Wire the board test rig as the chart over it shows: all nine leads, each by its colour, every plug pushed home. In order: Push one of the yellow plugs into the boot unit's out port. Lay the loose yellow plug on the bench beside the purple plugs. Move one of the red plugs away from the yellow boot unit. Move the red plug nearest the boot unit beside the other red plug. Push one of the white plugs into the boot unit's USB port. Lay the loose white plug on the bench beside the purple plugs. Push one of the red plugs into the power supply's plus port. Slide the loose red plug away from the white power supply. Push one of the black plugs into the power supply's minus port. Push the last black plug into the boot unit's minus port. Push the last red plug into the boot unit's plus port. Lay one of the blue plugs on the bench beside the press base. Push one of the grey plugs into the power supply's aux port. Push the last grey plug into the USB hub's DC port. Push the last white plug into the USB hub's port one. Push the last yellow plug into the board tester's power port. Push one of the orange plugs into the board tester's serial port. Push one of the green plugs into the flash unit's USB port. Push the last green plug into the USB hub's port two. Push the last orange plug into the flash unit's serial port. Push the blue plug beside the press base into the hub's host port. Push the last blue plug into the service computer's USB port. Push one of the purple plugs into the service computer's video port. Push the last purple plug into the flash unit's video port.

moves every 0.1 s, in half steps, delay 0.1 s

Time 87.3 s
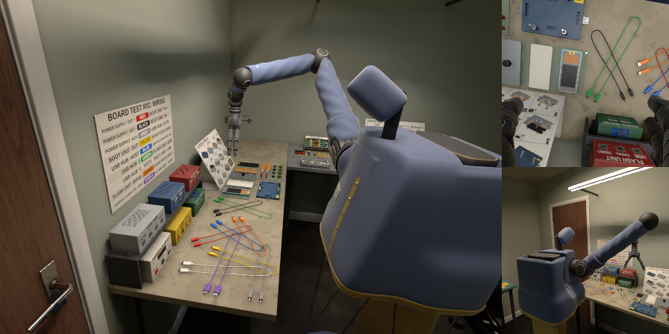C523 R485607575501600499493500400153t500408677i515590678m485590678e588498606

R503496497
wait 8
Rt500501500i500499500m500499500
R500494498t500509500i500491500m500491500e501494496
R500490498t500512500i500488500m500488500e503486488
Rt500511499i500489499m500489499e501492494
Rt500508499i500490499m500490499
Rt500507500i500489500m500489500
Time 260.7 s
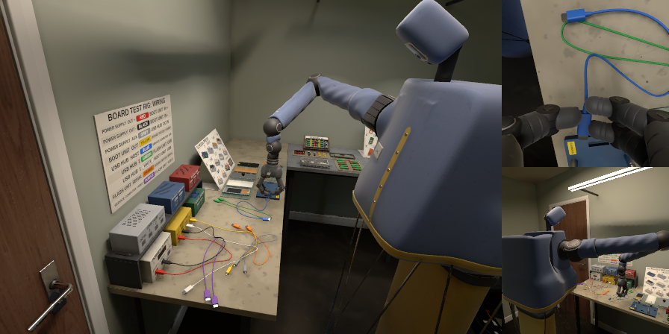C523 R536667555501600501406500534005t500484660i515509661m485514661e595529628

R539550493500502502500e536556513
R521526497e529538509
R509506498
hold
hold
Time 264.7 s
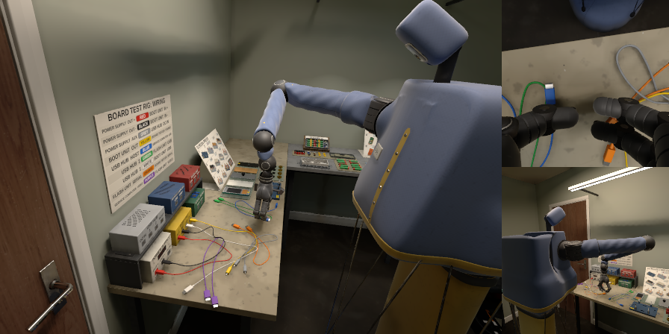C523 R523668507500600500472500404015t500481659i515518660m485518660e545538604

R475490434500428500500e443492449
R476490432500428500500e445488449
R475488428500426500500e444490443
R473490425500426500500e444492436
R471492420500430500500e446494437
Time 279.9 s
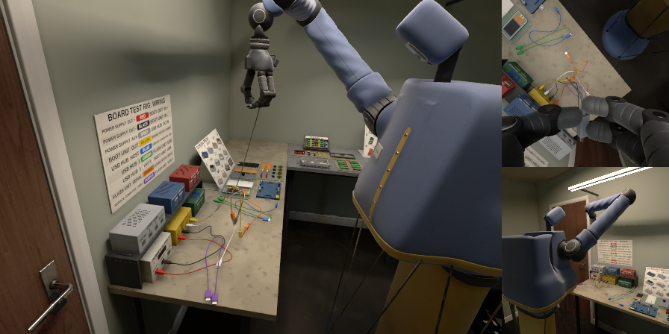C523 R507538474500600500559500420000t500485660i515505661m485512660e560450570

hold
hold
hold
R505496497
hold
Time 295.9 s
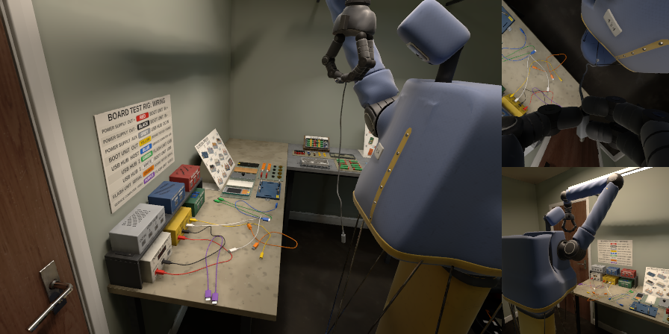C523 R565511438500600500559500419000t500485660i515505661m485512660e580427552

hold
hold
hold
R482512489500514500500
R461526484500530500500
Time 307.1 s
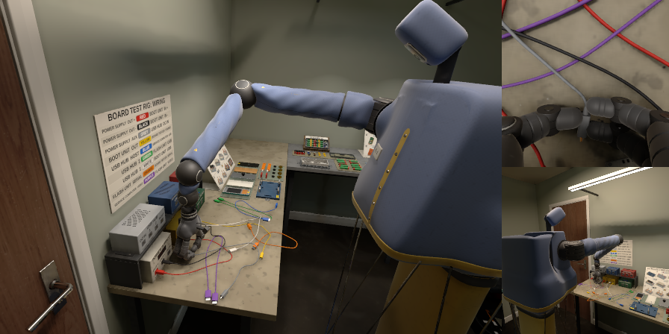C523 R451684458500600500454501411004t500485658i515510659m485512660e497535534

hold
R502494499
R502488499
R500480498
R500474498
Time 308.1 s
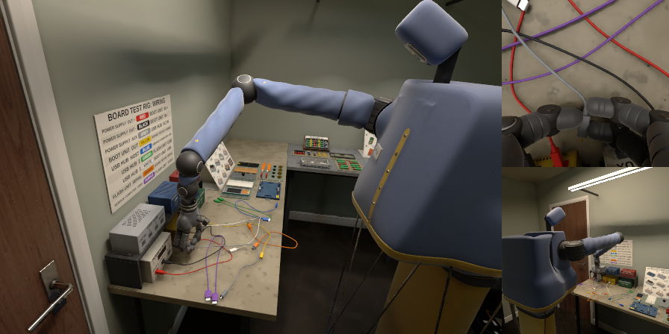C523 R451675458500600500454500411003t500486658i515510659m485512660e498530537

R501498496
hold
R501498496500496500500
R495498480495478503500e497496489
R488500464493458504500
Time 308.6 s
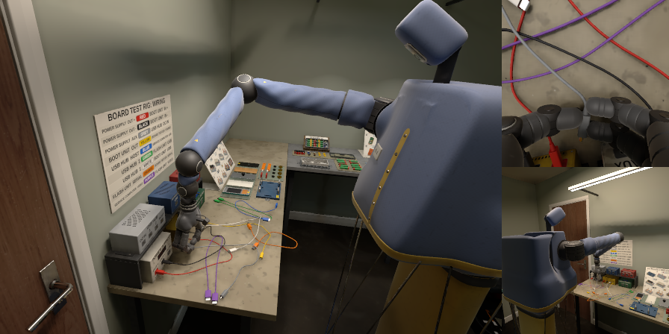C523 R450675457500600500458500409003t500486658i515510659m485512660e498529536

R486502459493452502500
R489502462491456502500
R494500476493474502500
R500498494498492501500
hold
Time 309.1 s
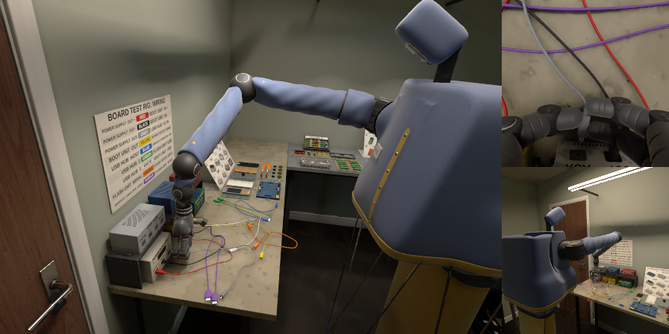C523 R447676449499600493491493401003t500486658i515510659m485512660e497528532

hold
R487498501
R476502504502498500500
R477504502e493504478
R479504501
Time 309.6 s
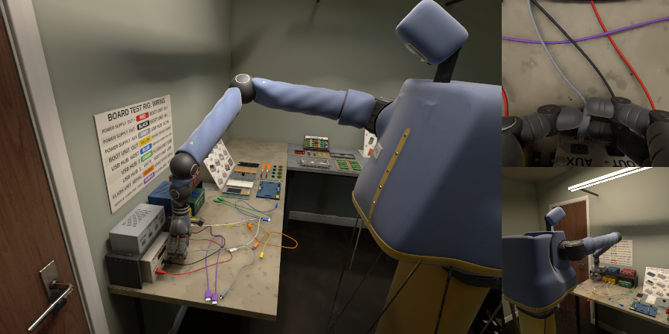C523 R444676450499600494492494401003t500486658i515510659m485512660e496529531

R485502500
R491502502
R494502500
R494502499
R494500499
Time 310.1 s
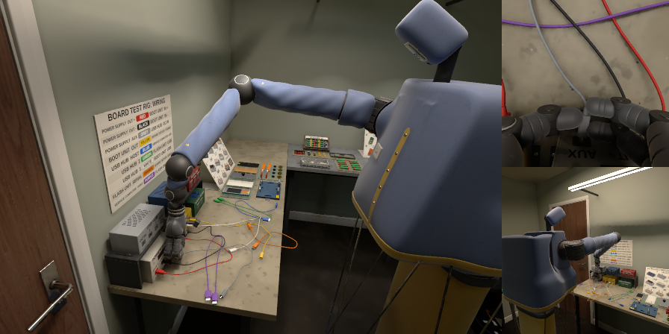C523 R440678451499600494492494401003t500486658i515510659m485512660e496529528

R494498499
R494496499
R494496500
hold
hold
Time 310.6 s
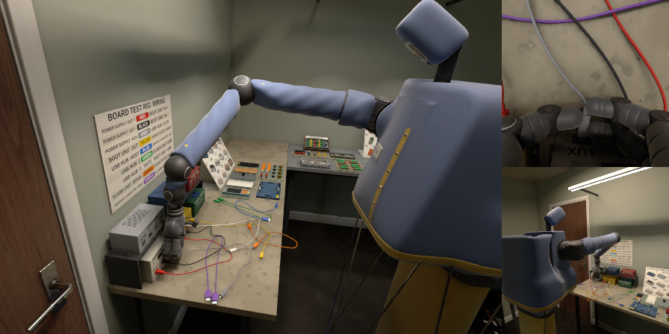C523 R439678451499600494492494401003t500486658i515509659m485512660e495530528

R496496499
hold
hold
R494494500
R492494500501500502500
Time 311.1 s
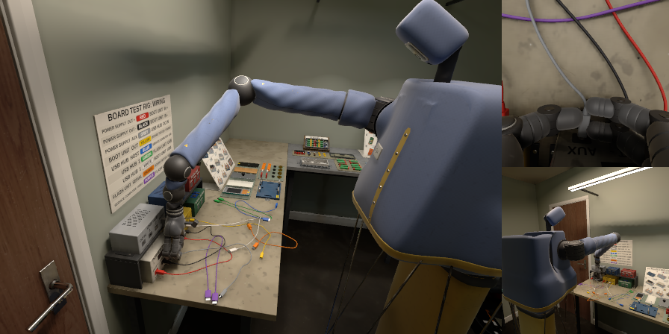C523 R438678451499600494492494401003t500486658i515509659m485512660e495530528

R488494499
R485494500
R485494502500502502500
R487494501
hold
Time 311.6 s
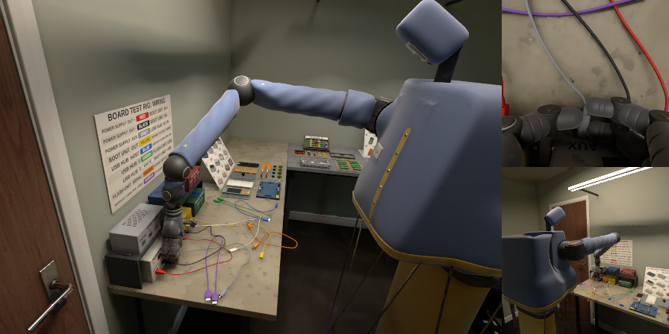C523 R437678451499600494492494401003t500486658i515509659m485512660e495530527

hold
R496496499
R502496499500500502500
R505496497
hold
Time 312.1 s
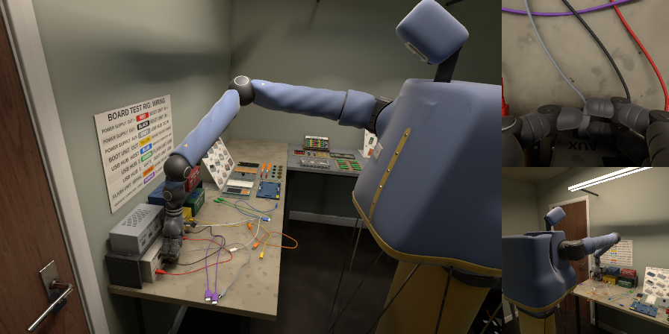C523 R437678451498600494491494401003t500486658i515509659m485512660e495530528

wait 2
R500496498
Ri500488494m500485492
Rt500512492i500493495m500490494
Rt500503497i500502499m500499498
Rt500496500i500508501m500505500
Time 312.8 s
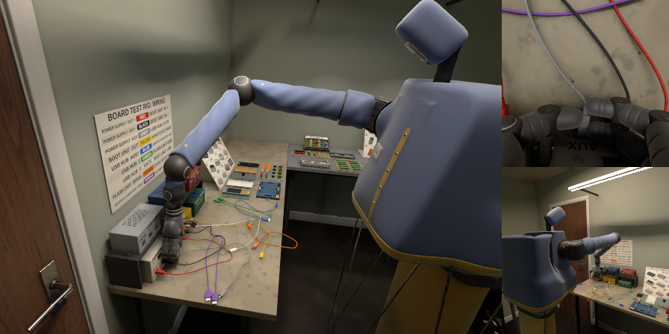C523 R437678451498600494492494401003t500485659i515509659m485512660e495530528

Rt500495500i500509501m500506500
R500496498t500494501m500505500
Rt500497501i500503501
Rt500499500
hold
R507488498t500501500
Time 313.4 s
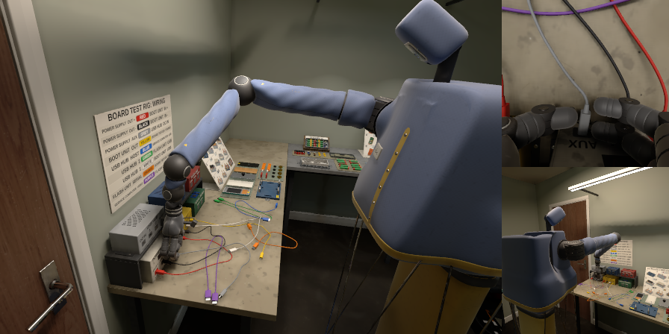C523 R437678451498600494492493401016t500480659i515519660m485518660e495530528

R511474497502502499500
R522462493507508498500e498476483
R533458490511512497500m500499500
R527472492509510496500
hold
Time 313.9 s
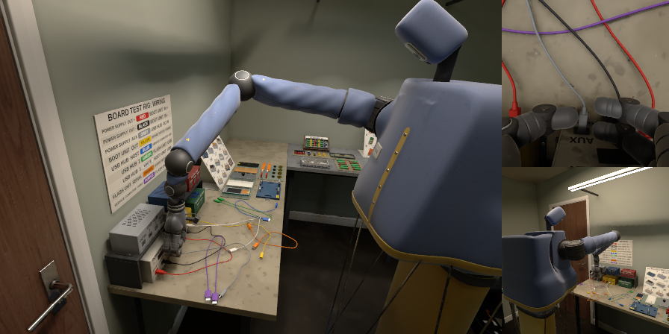C523 R441671450499600498486498401016t500480659i515519660m485519660e496524526

hold
hold
R533492492500496500500
R567488478500488500500
R585488455502466500500e500480485
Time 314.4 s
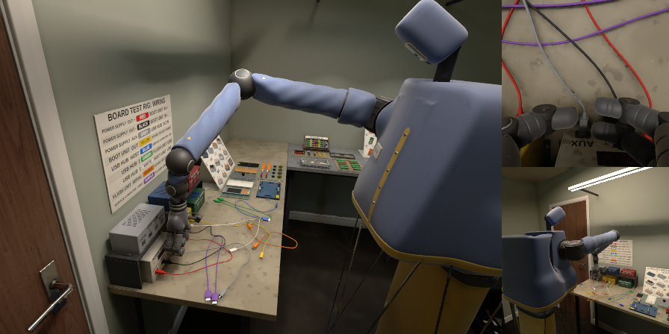C523 R445670449500600500485500401015t500481659i515519660m485518660e496523527

R588492436502446500500e494474457
R584496428500434500500e493474445
R578500429500428498500
R575500430500428498500
R573498432500430500500
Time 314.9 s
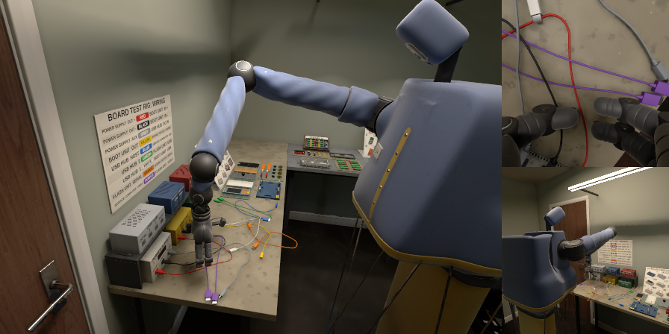C523 R468669433499600500536500407015t500481659i515519660m485518660e495516516

R572504434500434500500e495490431
R570514435500442498500e495494431
R559520447500458498500e494510441
R543520461500474500500e496514460
R522512479498486500500
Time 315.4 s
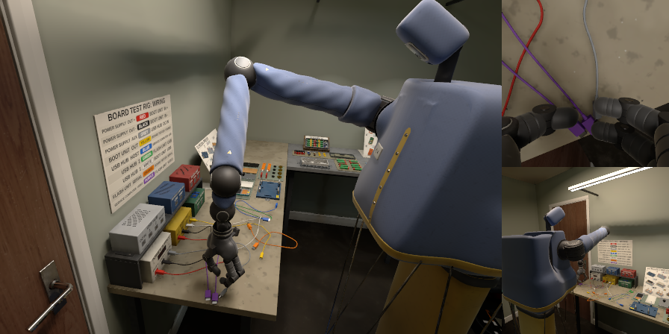C523 R485671418500600500579500439015t500481659i515519660m485518660e494513498

R508502494
hold
hold
R501512496500494500500
R500528494502488500500
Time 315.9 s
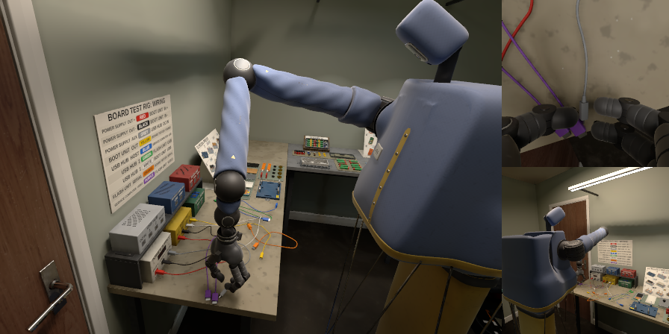C523 R489673414500600500585500447015t500481659i515519660m485518660e493514495

R499532496
R499526498500496500500
R502524500
R504520499e494536509
R510510494e494536515
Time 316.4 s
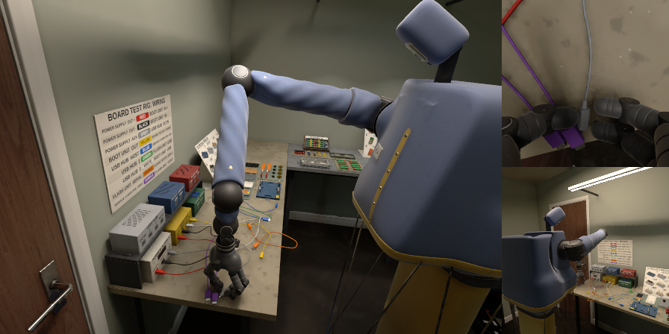C523 R489682414501600500588500452015t500481659i515519660m485518660e492520493

R517502490e496532507
R522498487
R517496488
R510500494
R505502497
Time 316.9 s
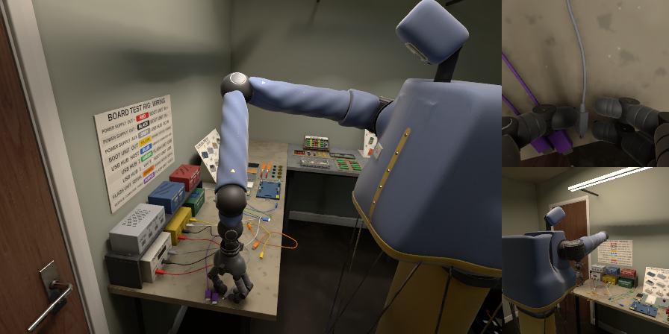C523 R492683412500600500588500452015t500481659i515519660m485518660e491526494

R500502498
hold
R502498499
hold
hold
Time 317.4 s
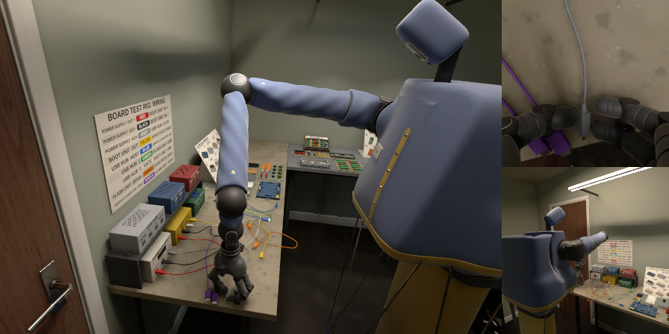C523 R492684412500600500588500452015t500481659i515519660m485518660e491526494

R502498499500496500500
R502498499500492500500t500504500i500495500m500496500
Rt500505500m500495500
Ri500495500m500495500
Rt500499500i500495500m500501500
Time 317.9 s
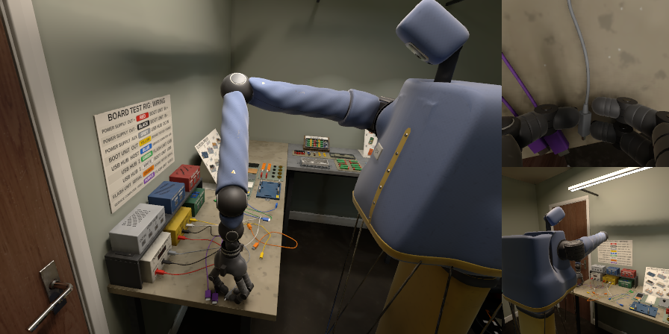C523 R493684412500600500589500455010t500483659i515515660m485515660e491526494

Ri500495500m500501500
Ri500498500
Rt500504498i500498498m500496499
hold
R502496499t500505497i500498498m500496498
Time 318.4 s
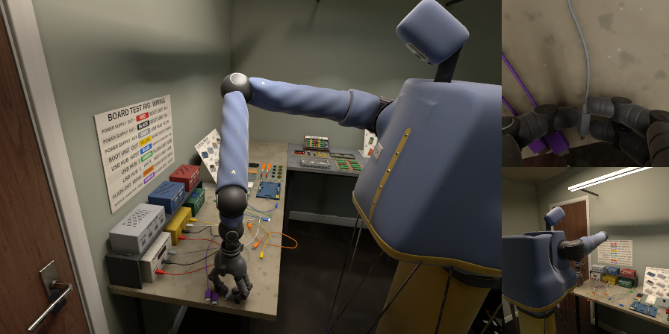C523 R493684412500600500589500455008t500483659i515511660m485515660e491526494

R502490499t500505498m500496499
R502482499t500505498i500497499m500496498
R502474499t500505498m500495498
R500468498t500506497i500496498
R500466498t500503499i500497499m500496499
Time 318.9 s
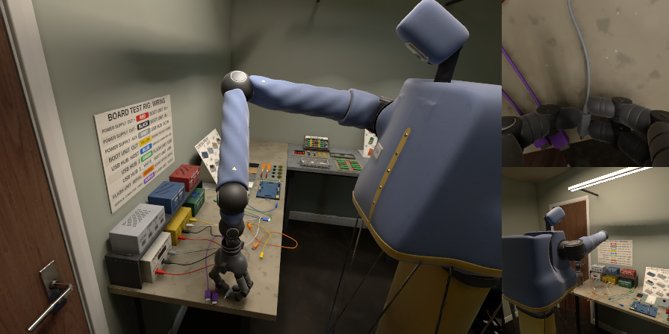C523 R493680412500600500589500455005t500485658i515511660m485514660e492524495

R503470497i500498499m500497499
R503482497
R500492498
hold
hold
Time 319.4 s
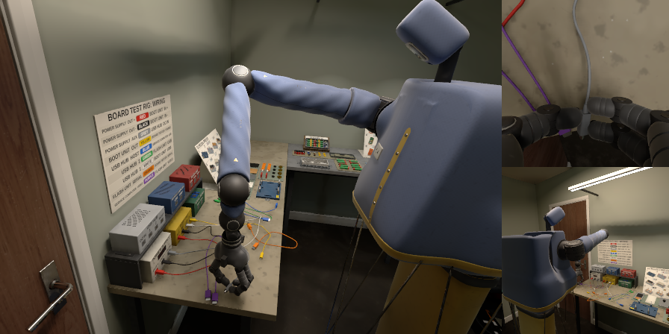C523 R493675412500600500589500455005t500485659i515511660m485514661e492520496

R483472504500512500500e504482509
R463444507500526500500
R448426512500544500500
R439422513502556500500
R430430515502562500500e507480531
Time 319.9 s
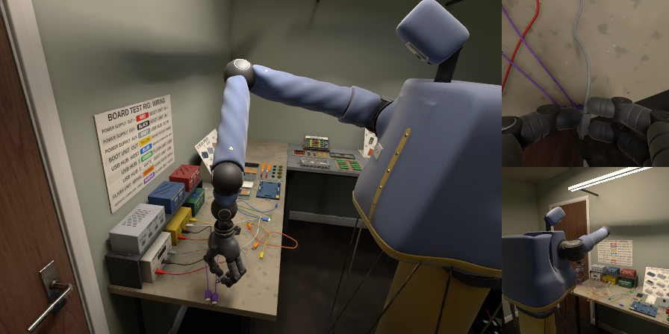C523 R485664413500600500579500438005t500485659i515511660m485514661e494514501

R428442515500564500500e505488528
R422450515500566500500t500504498i500497499m500496498e504494526
R419456519502566500500
R413456519502564500500
R408458520500560500500t500506497i500496498m500495498
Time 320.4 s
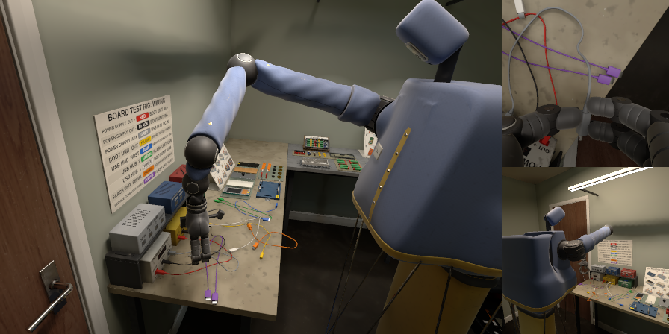C523 R466650418500600500534500406005t500485659i515511660m485513660e495510509

R409470518500546500500e497510495
R413486517502530500500t500507496i500495497m500494497e495512480
R427500511501516502500e494516476
R445508505
R473506501t500508495i500494497m500493497
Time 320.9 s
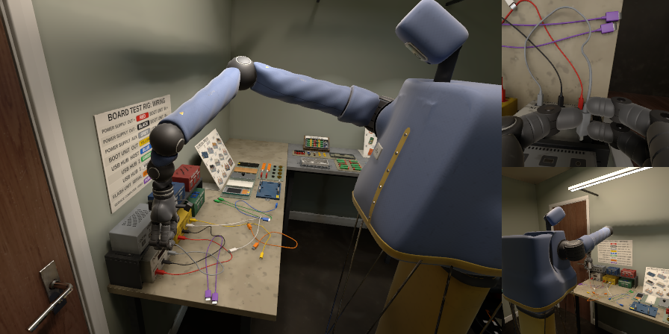C523 R441643424501600500490500400004t500485659i515510660m485513660e494513507

R494500500
hold
Rt500510494i500493496m500492496
hold
hold
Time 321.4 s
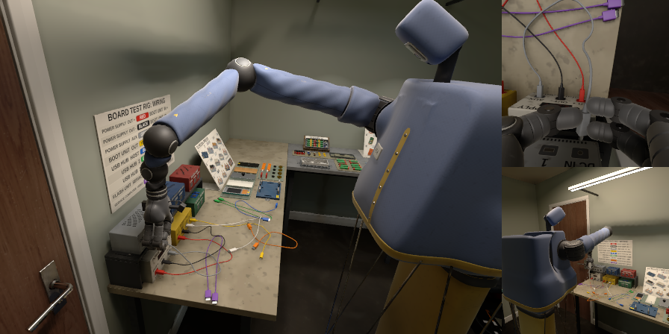C523 R435644425500600500490500401004t500485659i515510660m485513660e494514506

R503500497t500511494i500491496m500491496
hold
R503498497t500512493i500490495m500490495
hold
Rt500513491i500489494m500489494
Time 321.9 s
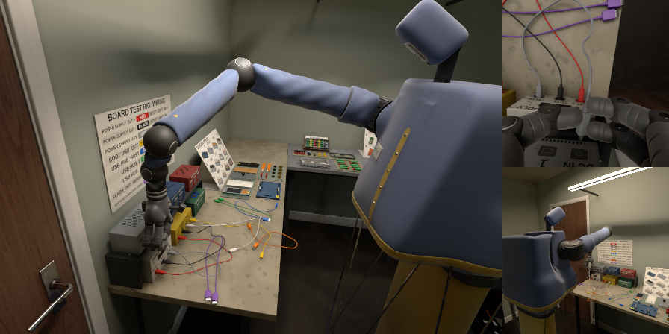C523 R435644424500600500490500401003t500486659i515510660m485512660e494514506

hold
R494498499499496496500t500514491
R481500501499492487500
R473502501499494487500t500515490i500488493m500488493
R475504500500498494500
R483504502
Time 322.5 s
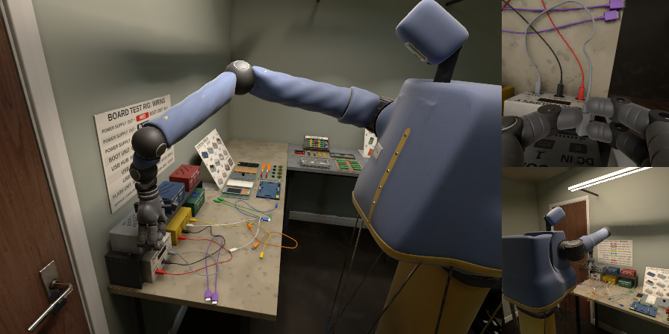C523 R431645425507600499494500400003t500486659i515510660m485512660e493516502

R489504501t500517489i500487493m500487493
R494502500
R496504501
R494502500t500518488i500486492m500486493
R494500499
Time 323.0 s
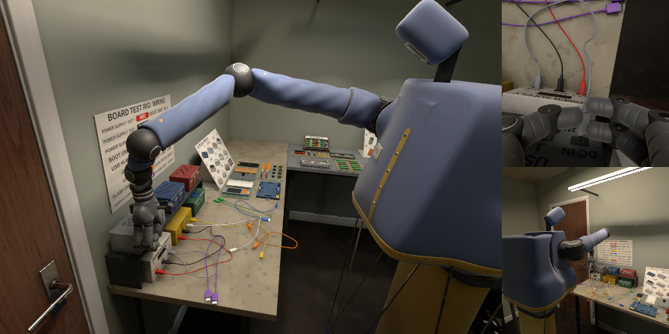C523 R427647425508600500494500400002t500486660i515510660m485511660e493518499

R497498497
R496496499
hold
hold
hold
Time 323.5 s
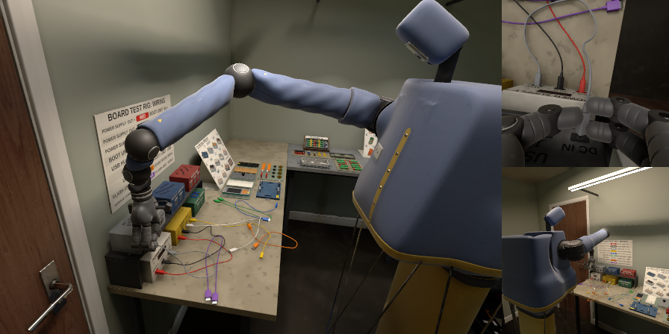C523 R427647425507600500494500400002t500486660i515510661m485511660e493518499

R496498499501500504500
R494496500501500511500
R494496500501500513500
R492494500501500513500
R488494499t500519487i500485491m500485492
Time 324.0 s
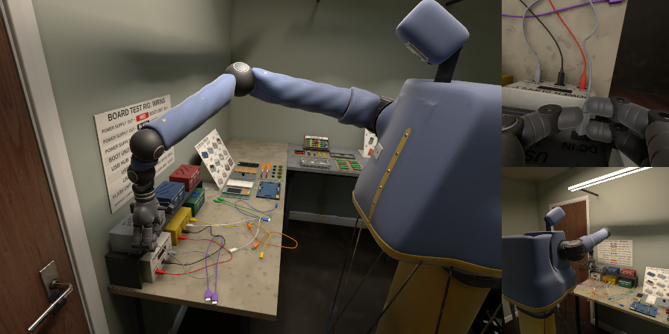C523 R426647425502600500494500400002t500486660i515510661m485511660e493518501

R487492501
hold
R494494499
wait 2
R499496498
R505496497
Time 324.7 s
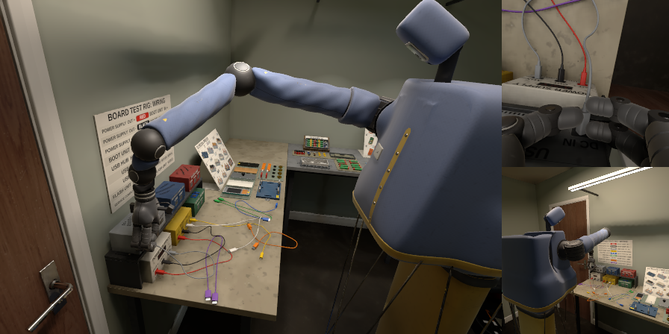C523 R425647426499600500494500400002t500486660i515510661m485511660e493517501

hold
hold
R503496497
R501496496
Rt500513490i500490493m500490494
Rt500503496i500501497m500499498
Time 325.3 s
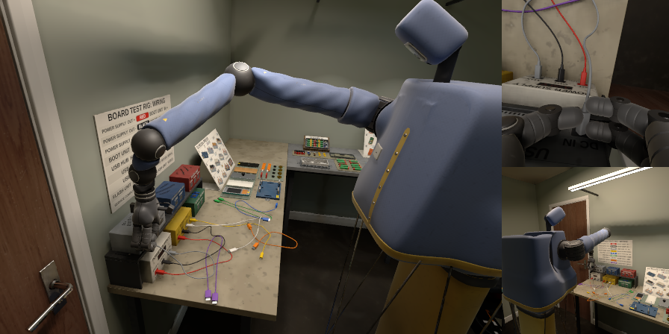C523 R425647426499600500494500400002t500486660i515509661m485511660e493517502

R500496498t500496498i500508499m500506499
Rt500495499i500509500m500507500
Rt500494500i500508501m500507501
Rt500497500i500503501m500506501
Rt500499500
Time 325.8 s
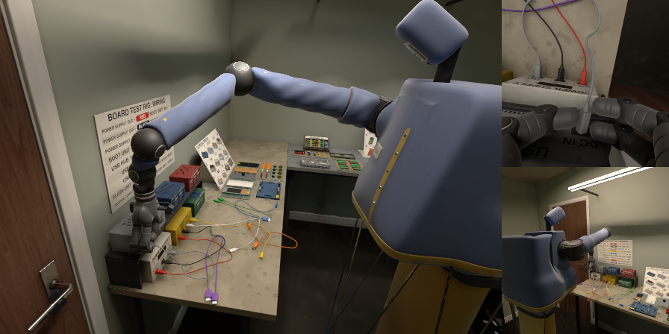C523 R425647426498600500494500400014t500481659i515518660m485517660e493517502

Rm500501500
R507488498m500498500
R513474497e502486499
R524462494500510498500e505480505
R533456492499518496500e504484509
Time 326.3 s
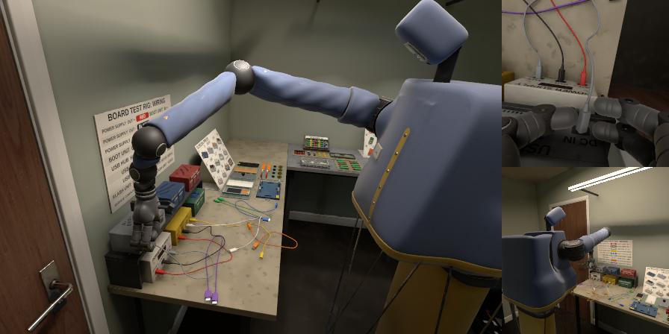C523 R425645426498600500494500400017t500480659i515518660m485519660e494515502

R524472494499512498500
R509490498500504498500
hold
hold
R539498493t500499500i500501500m500502500
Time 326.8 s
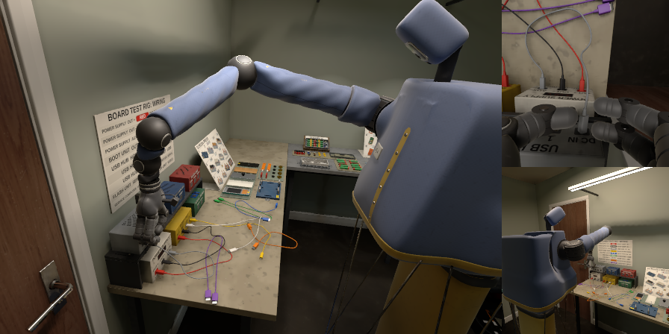C523 R430639425500600500485500401016t500480659i515518660m485518660e494512504

R578498487
R603496483500498502500e505494530
R615498486500492500500e507488531
R613504508500482498500e508492541
R605516535500474498500e511498556
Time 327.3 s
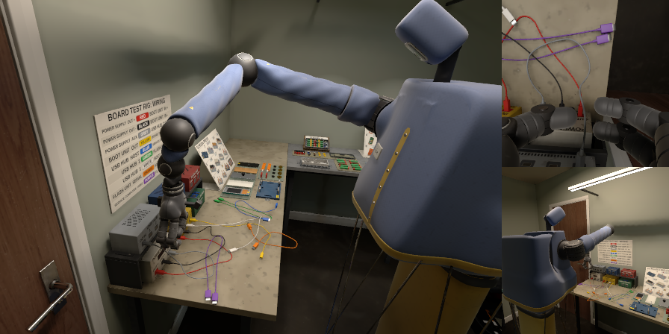C523 R451639422499600500488500401018t500479659i515519660m485520660e496509512

R586538561500468498500e512508569
R571556578500462498500e511520571
R564566582500460498500e511526571
R562568580500460498500e512526567
R562568580500460498500e514528567
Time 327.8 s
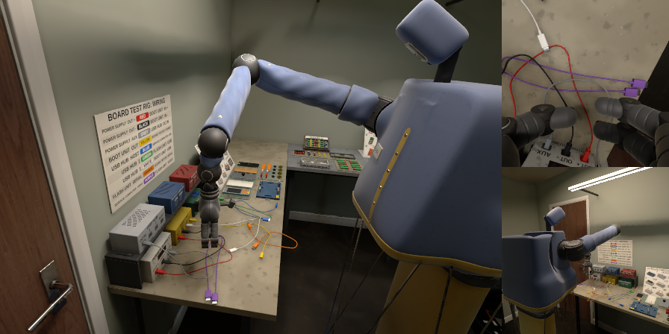C523 R474651439499600500520500402018t500479659i515519660m485520660e499511530

R562566580500462498500e515534564
R560562575500468500500e516540566
R553556567500474500500e520566577
R542544554500482500500e520564569
R531532539500490500500e515540545
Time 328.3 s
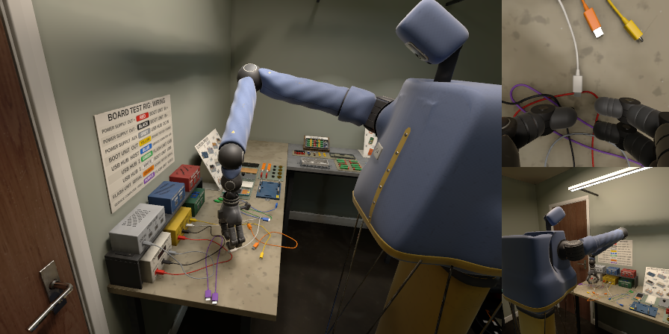C523 R489668459500600500549500413018t500479659i515519660m485520660e504522549

R518514519502494500500
hold
hold
hold
R500498500
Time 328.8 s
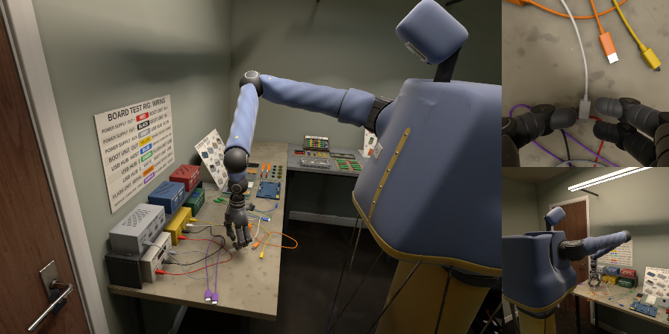C523 R494674466500600500555500417018t500479659i515519660m485520660e506526555

hold
R500498500
hold
hold
R502496499
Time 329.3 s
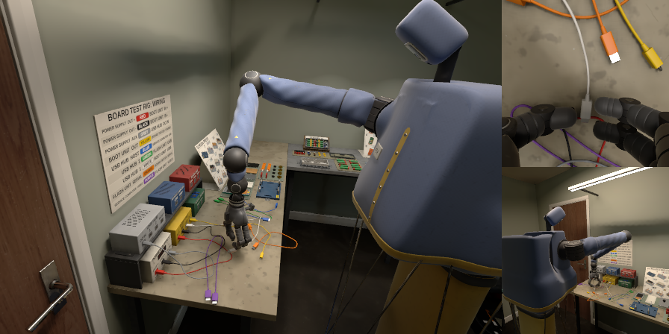C523 R494674467500600500555500417018t500479659i515519660m485520660e506526555

hold
hold
R503512497500504500500
R503528495500508500500
R503532497
R502526499
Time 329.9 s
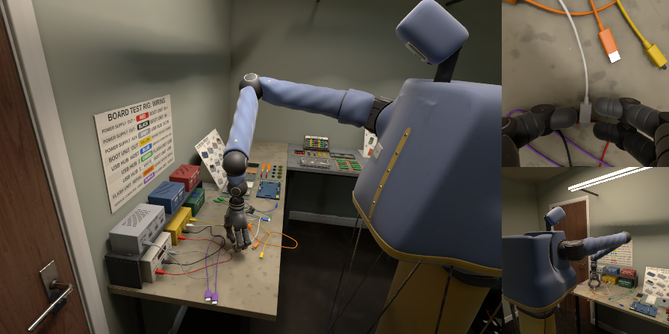C523 R494678466500600500552500415018t500479659i515519660m485520660e505529554

R502520499
R503518497e502536509
R503514497e506540518
R502508499e506536516
R502504500
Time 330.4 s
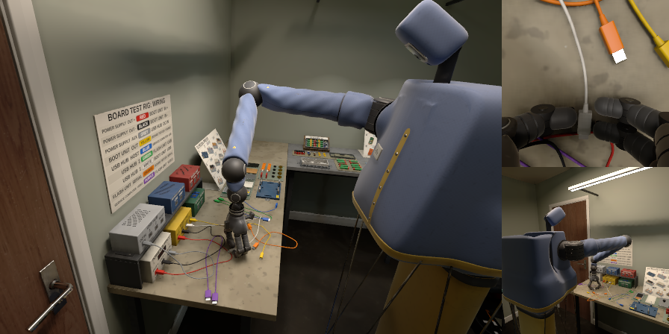C523 R494683466500600500552500415018t500479659i515519660m485520660e505537555

hold
Ri500501500
hold
R502498499500500502500
R504498499493500511500t500499500
R504498499489500518500
